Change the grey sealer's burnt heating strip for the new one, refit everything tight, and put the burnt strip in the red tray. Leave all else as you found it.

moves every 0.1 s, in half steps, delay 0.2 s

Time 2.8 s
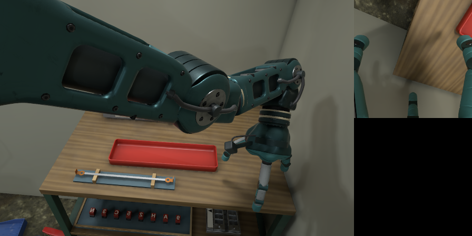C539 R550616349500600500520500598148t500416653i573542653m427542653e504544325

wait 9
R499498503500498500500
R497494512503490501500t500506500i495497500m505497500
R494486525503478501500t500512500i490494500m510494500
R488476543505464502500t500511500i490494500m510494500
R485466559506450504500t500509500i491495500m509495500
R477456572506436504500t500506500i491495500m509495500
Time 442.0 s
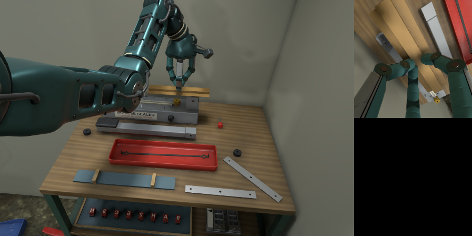C539 R502602429499600493410496457008t500495652i521512653m494504653e469570367

R408538530
R421550525
R442552517
R469548509
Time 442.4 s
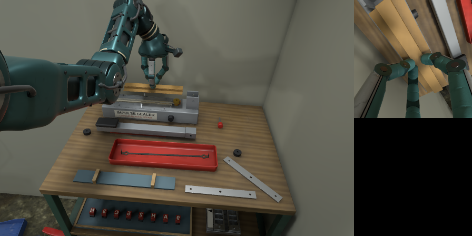C539 R481607437499600493410496457008t500495652i521512653m494504653e457568371

R488534503
hold
R500502500
hold
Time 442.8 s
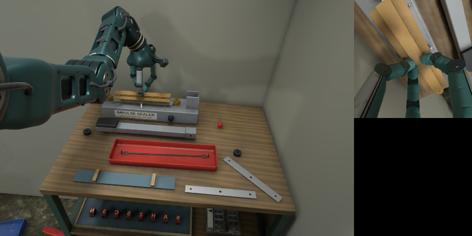C539 R473616439499600493410496457008t500495652i521512653m494504653e453569371

hold
R503510501
R503520501501500502500
R503522501
R503516501
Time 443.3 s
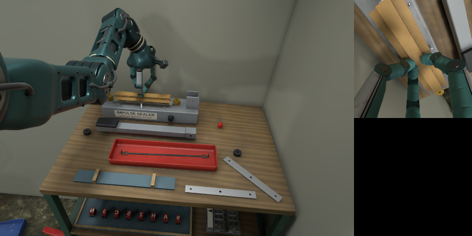C539 R473617439499600493410496457008t500495652i521512653m494504653e453569371

R500514500
R500514500
R500510500
hold
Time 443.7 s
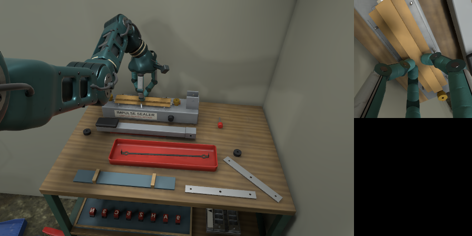C539 R474621439498600493410496457008t500495652i521512653m494504653e453570370

hold
Rt500498499i499499498m505497496
Rt500495501i505503500m497502500
hold
Rt500498500i506504500m498501499
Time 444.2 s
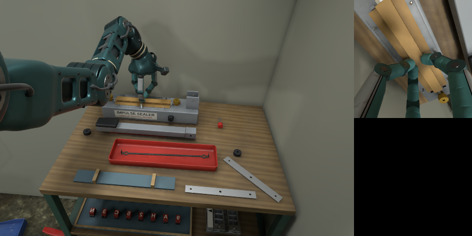C539 R474623439498600493410496457008t500494652i521512653m493504653e453570370

Ri502501500m500500499
hold
hold
hold
